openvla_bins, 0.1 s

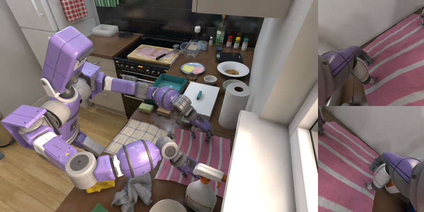R 145 302 766, 7 75 66, 96 14 -26, 47, tips 15 16 124, 21 78 125, 4 78 125, -12 79 122. L 213 163 920, 6 75 65, -96 -14 26, 48, tips 15 -15 124, 21 -78 126, 4 -78 125, -12 -79 122. Base. Camera 754, -5 -75 -66

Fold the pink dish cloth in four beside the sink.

128 128 128 128 128 128 103 128 128 128 128 127 128 128 127 128 128 127 128 128 128 128 128 128 128 103 128 128 128 128 129 128 128 129 128 128 129 128 128 128 128
